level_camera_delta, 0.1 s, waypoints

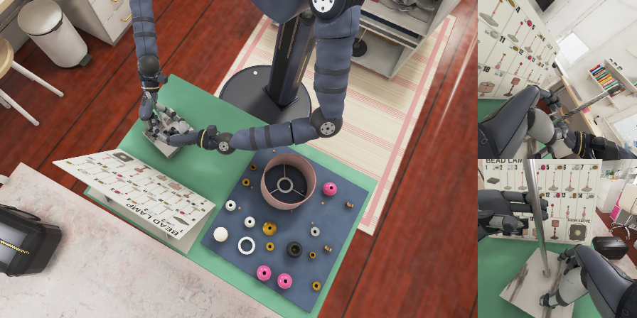R -271 1039 448, 44 81 -38, -64 -1 -77, 55, tips 20 0 125, 16 95 126, 6 43 73, -10 41 64, -21 39 58. L -242 906 420, -64 0 77, 77 -7 63, 39, tips 15 -20 124, 24 -74 126, 6 -74 126, -10 -41 61, -22 -40 55. Base. Camera 1081, 0 95 30, 100 0 0

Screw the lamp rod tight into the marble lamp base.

R503512501502500500501t495498500i499500500m500500500r500500499l500500500 L503501493500500500501t500500500i500500500m500500500r500500501l501501502 B500500500
